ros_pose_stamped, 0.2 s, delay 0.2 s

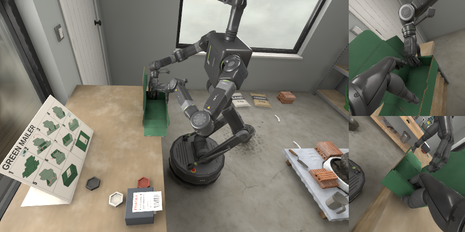R 410 -85 830, 8 12 -99, -5 99 12, 3, tips 18 37 124, 28 55 125, 4 55 125, -12 54 121, -26 54 109. L 374 27 909, 13 -16 -98, -63 75 -21, 96, tips 15 12 123, 21 -106 124, 4 -106 125, -13 -107 122, -28 -104 102. Base. Camera 448 1030 1624, -13 -74 -66, -99 10 9
right_pose: {position: {x: 0.4098, y: -0.0847, z: 0.8297}, orientation: {x: -0.022, y: 0.997, z: 0.061, w: 0.043}}
right_gripper: {position: 0.0032}
right_thumb: {thumb_x: 0.0177, thumb_y: 0.0370, thumb_z: 0.1240}
right_index: {index_x: 0.0282, index_y: 0.0554, index_z: 0.1251}
right_middle: {middle_x: 0.0039, middle_y: 0.0549, middle_z: 0.1245}
right_ring: {ring_x: -0.0122, ring_y: 0.0542, ring_z: 0.1212}
right_little: {little_x: -0.0259, little_y: 0.0544, little_z: 0.1094}
left_pose: {position: {x: 0.3739, y: 0.0273, z: 0.9095}, orientation: {x: -0.338, y: 0.935, z: -0.099, w: 0.033}}
left_gripper: {position: 0.0960}
left_thumb: {thumb_x: 0.0152, thumb_y: 0.0122, thumb_z: 0.1230}
left_index: {index_x: 0.0211, index_y: -0.1059, index_z: 0.1239}
left_middle: {middle_x: 0.0041, middle_y: -0.1065, middle_z: 0.1255}
left_ring: {ring_x: -0.0125, ring_y: -0.1070, ring_z: 0.1220}
left_little: {little_x: -0.0282, little_y: -0.1044, little_z: 0.1022}
base: {forward: 0.0000, left: 0.0000, turn_left: 0.000}

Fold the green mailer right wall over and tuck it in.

right_pose: {position: {x: 0.4093, y: -0.0852, z: 0.8286}, orientation: {x: -0.022, y: 0.997, z: 0.062, w: 0.042}}
right_gripper: {position: 0.0025}
right_thumb: {thumb_x: 0.0176, thumb_y: 0.0359, thumb_z: 0.1240}
right_index: {index_x: 0.0286, index_y: 0.0566, index_z: 0.1252}
right_middle: {middle_x: 0.0039, middle_y: 0.0560, middle_z: 0.1246}
right_ring: {ring_x: -0.0123, ring_y: 0.0555, ring_z: 0.1212}
right_little: {little_x: -0.0259, little_y: 0.0556, little_z: 0.1093}
left_pose: {position: {x: 0.3664, y: 0.0628, z: 0.9088}, orientation: {x: -0.277, y: 0.957, z: -0.080, w: 0.031}}
left_thumb: {thumb_x: 0.0152, thumb_y: 0.0124, thumb_z: 0.1232}
left_index: {index_x: 0.0212, index_y: -0.1058, index_z: 0.1239}
left_middle: {middle_x: 0.0040, middle_y: -0.1064, middle_z: 0.1255}
left_ring: {ring_x: -0.0125, ring_y: -0.1061, ring_z: 0.1220}
left_little: {little_x: -0.0281, little_y: -0.1041, little_z: 0.1022}
